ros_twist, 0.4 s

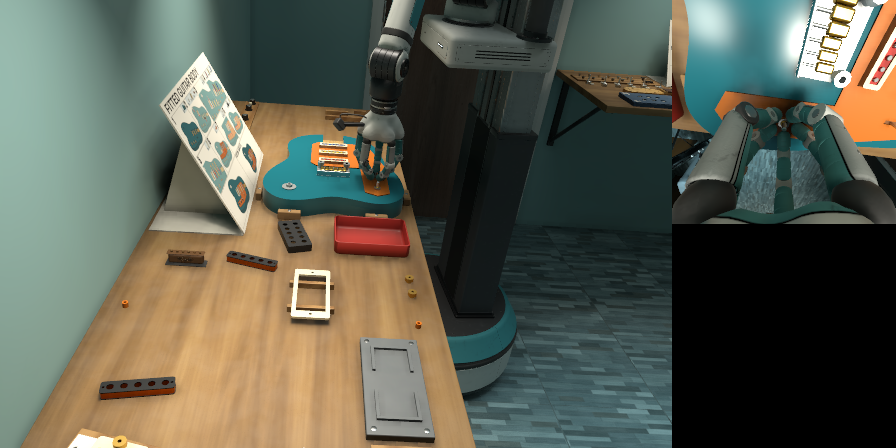R 358 426 62, 0 0 -100, -74 -67 0, 20, tips 0 -18 146, 17 -5 146, 10 14 147, -11 14 146, -17 -5 146. Base. Camera 600 1634 600, -11 -87 -49, -99 9 7

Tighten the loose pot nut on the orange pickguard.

twist: {linear: {x: 0.000, y: -0.002, z: -0.004}, angular: {x: 0.00, y: 0.00, z: 0.00}}
gripper: {position: 0.010}
thumb: {thumb_x: 0.000, thumb_y: 0.012, thumb_z: 0.000}
index: {index_x: -0.013, index_y: 0.003, index_z: -0.001}
middle: {middle_x: -0.009, middle_y: -0.012, middle_z: -0.001}
ring: {ring_x: 0.005, ring_y: -0.005, ring_z: 0.000}
little: {little_x: 0.010, little_y: 0.003, little_z: 0.000}
cmd_vel: {linear: {x: 0.000, y: 0.000}, angular: {z: 0.000}}
